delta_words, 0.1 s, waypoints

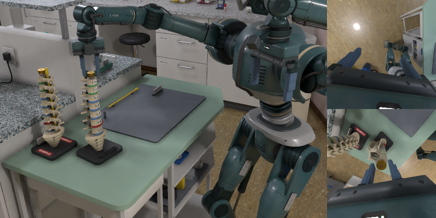R -276 489 1319, 0 100 0, 96 0 29, 38. L 257 378 880, 0 100 0, -46 0 89, 110. Base. Camera 1639, -1 44 90, 100 2 0

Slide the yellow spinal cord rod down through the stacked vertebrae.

R right 1 up 13 tipaway 0 L right 0 B500500500
